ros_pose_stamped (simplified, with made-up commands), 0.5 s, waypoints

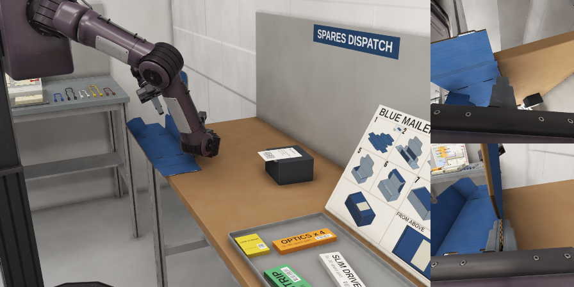R 482 -127 902, 17 96 -23, 98 -19 -6, 3. L 538 212 919, 7 -67 -74, 89 -29 35, 0. Base. Camera -239 -1513 1447, 48 81 -34, 85 -52 -3
right_pose: {position: {x: 0.4821, y: -0.1266, z: 0.9022}, orientation: {x: -0.616, y: -0.486, z: -0.463, w: 0.413}}
right_gripper: {position: 0.0026}
left_pose: {position: {x: 0.5377, y: 0.2116, z: 0.9188}, orientation: {x: 0.787, y: 0.500, z: -0.160, w: 0.325}}
left_gripper: {position: 0.0000}
base: {forward: 0.0000, left: 0.0000, turn_left: 0.000}

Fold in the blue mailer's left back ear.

right_pose: {position: {x: 0.4820, y: -0.1271, z: 0.9023}, orientation: {x: -0.614, y: -0.486, z: -0.466, w: 0.412}}
right_gripper: {position: 0.0000}
left_pose: {position: {x: 0.5603, y: 0.1570, z: 0.8951}, orientation: {x: 0.709, y: 0.586, z: -0.195, w: 0.340}}
left_gripper: {position: 0.0001}
base: {forward: -0.0001, left: 0.0000, turn_left: 0.000}
